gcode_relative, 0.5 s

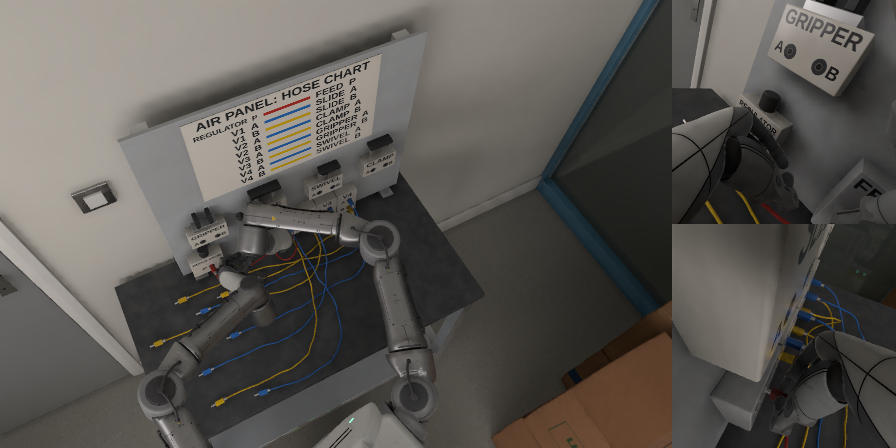R 716 -279 81, 35 10 -93, -25 -95 -19, 0, tips 18 40 124, 19 61 125, 7 49 67, -11 47 59. L 739 -180 89, 57 -65 -50, -76 -65 0, 0, tips 18 -39 123, 19 -62 124, 7 -47 80, -11 -43 71. Base. Camera 10 137 1598, 36 -35 -87, -67 -75 2

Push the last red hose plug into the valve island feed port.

T1 G91 G1 X11.0 Y-3.1 Z-0.1
T1 M100 (thumb) 2.0 12.1 -8.5
T1 M100 (index) 2.8 -11.5 -10.1
T1 M100 (ring) 0.0 0.0 1.1
T2 G91 G1 X-0.4 Y0.3 Z0.0
M100 (base) -0.3 0.0 0.0
